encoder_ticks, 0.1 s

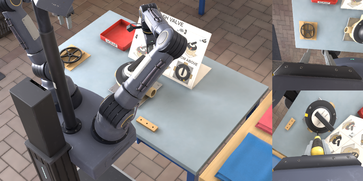R joints 2 41 44 90 -45 77 -83, 459 -45 261, 0 0 -100, 67 75 0, 29. L joints 0 -4 -17 108 -22 71 -12, 326 376 308, 0 0 -100, -1 -100 0, 46. Torso joints 566. Base. Camera -645 -980 1540, 50 47 -73, 65 -76 -5
2072,2518,2551,3077,1540,2927,1102,29,2053,1999,1853,3279,1802,2854,1915,46,566,0,0,2048

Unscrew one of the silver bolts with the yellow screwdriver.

2027,2491,2475,3080,1587,2898,1417,0,2053,1999,1853,3279,1803,2854,1915,46,566,0,0,2048
